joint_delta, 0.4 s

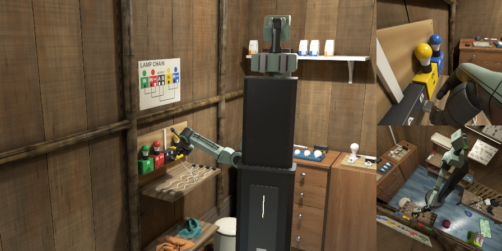R joints -81 18 94 -40 -81 104, 314 605 142, 14 59 -79, 97 -26 -2, 15, tips 19 33 148, 20 81 150, 8 52 87, -13 48 77. Torso joints 736. Base. Camera -1783 -185 843, 92 32 -22, 32 -95 0

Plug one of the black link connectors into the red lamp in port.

R525456586506513309499t501500501i500500500m500500502r500500502
